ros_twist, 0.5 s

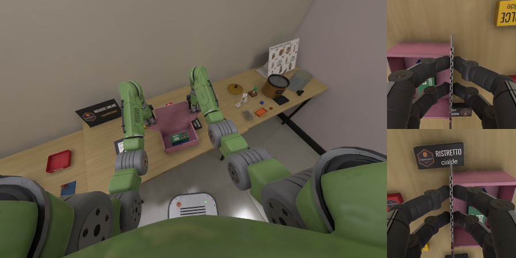R 634 -54 997, -2 8 -100, -97 -25 0, 0, tips 18 -7 146, 18 7 146, -18 7 146, -18 -7 146. L 565 206 997, 2 -8 -100, 97 26 0, 0, tips 18 6 146, 18 -7 146, -18 -7 146, -18 7 146. Base. Camera 104 -5 1639, 52 -5 -85, -9 -100 0

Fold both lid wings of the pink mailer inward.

right_twist: {linear: {x: -0.013, y: -0.002, z: 0.001}, angular: {x: 0.00, y: 0.01, z: -0.40}}
right_gripper: {position: 0.000}
right_thumb: {thumb_x: 0.000, thumb_y: 0.004, thumb_z: -0.003}
right_index: {index_x: 0.000, index_y: -0.006, index_z: -0.003}
right_middle: {middle_x: 0.000, middle_y: -0.008, middle_z: -0.005}
right_ring: {ring_x: 0.000, ring_y: 0.007, ring_z: -0.005}
left_twist: {linear: {x: -0.011, y: -0.004, z: 0.000}, angular: {x: 0.00, y: 0.00, z: 0.41}}
left_gripper: {position: 0.000}
left_thumb: {thumb_x: 0.000, thumb_y: 0.000, thumb_z: 0.000}
left_index: {index_x: 0.000, index_y: 0.000, index_z: 0.000}
left_middle: {middle_x: 0.000, middle_y: 0.000, middle_z: 0.000}
left_ring: {ring_x: 0.000, ring_y: 0.000, ring_z: 0.000}
cmd_vel: {linear: {x: 0.000, y: 0.000}, angular: {z: 0.000}}
